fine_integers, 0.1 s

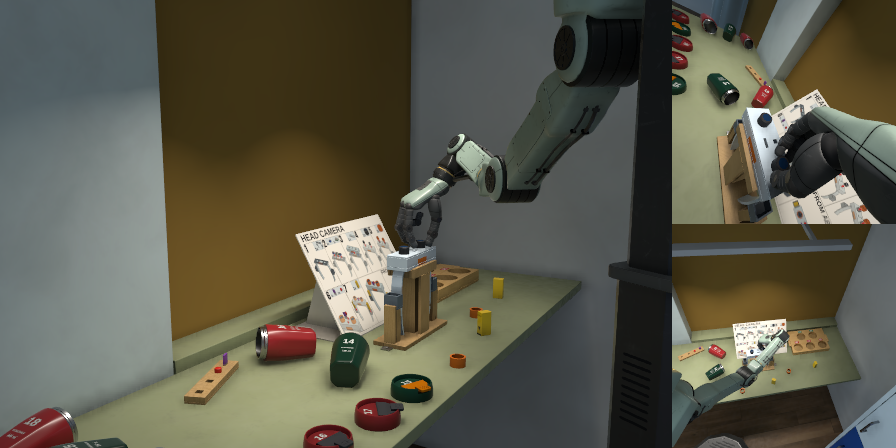R 731 -107 1020, 0 0 -100, 26 96 0, 24, tips 20 34 149, 31 77 150, 8 78 150, -13 48 80. Base. Camera -663 826 1327, 89 -44 -16, -44 -90 -1
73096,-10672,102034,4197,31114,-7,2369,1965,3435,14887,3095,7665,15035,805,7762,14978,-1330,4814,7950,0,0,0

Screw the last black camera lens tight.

73111,-10661,102120,1332,31368,-3,1856,1965,3335,14887,3095,7065,15035,805,7262,14978,-1332,4813,7961,9,0,-2
